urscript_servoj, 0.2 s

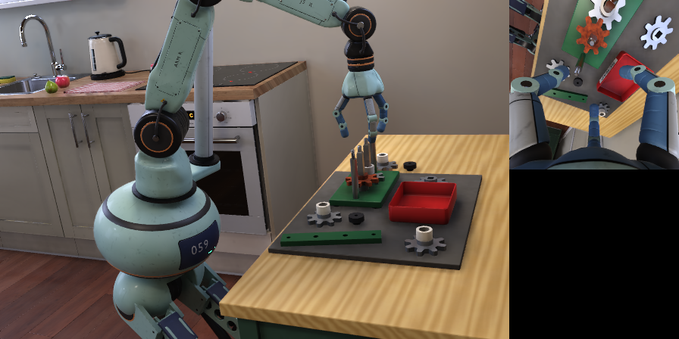R joints -32 12 97 -7 61 22, 394 241 197, 0 0 -100, 97 23 0, 83, tips 0 -49 147, 43 25 146, -43 25 146. Torso joints 161. Base. Camera 1054 -973 587, -61 73 -31, 79 60 -12
servoj([-0.5607, 0.2073, 1.7002, -0.1215, 1.0688, 0.3782])
rq_move(106)
set_thumb([0.000, -0.049, 0.147])
set_index([0.043, 0.025, 0.146])
set_middle([-0.043, 0.025, 0.146])
set_torso([0.161])
set_base([0.000, 0.000, 0.0000])

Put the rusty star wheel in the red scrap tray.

servoj([-0.6488, 0.1868, 1.7577, -0.1314, 1.0454, 0.4738])
rq_move(105)
set_thumb([0.000, -0.050, 0.146])
